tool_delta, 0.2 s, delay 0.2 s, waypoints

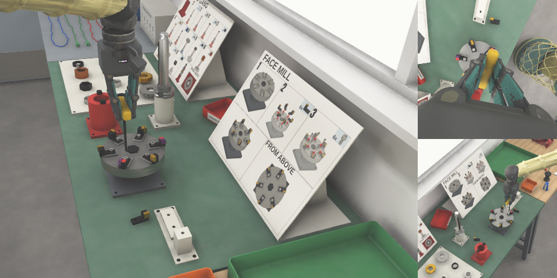R -159 468 842, 1 100 0, -93 1 -36, 17. Camera 700, 3 54 84, 100 -5 0

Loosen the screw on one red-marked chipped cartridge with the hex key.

R496501505499500501483
